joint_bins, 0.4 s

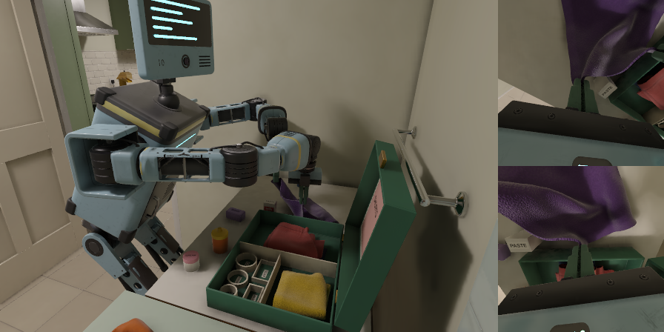R joints 117 -2 -93 59 -89 87 -30, 571 47 905, 0 1 -100, 100 2 0, 2. L joints 124 39 -95 112 -86 87 87, 463 153 936, 1 0 -100, 24 -97 0, 3. Torso joints 397. Base. Camera 549 -884 1389, -17 92 -36, 98 18 0

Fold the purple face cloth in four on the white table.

146 122 139 97 138 148 58 0 141 123 142 118 146 146 82 12 128 128 128 128
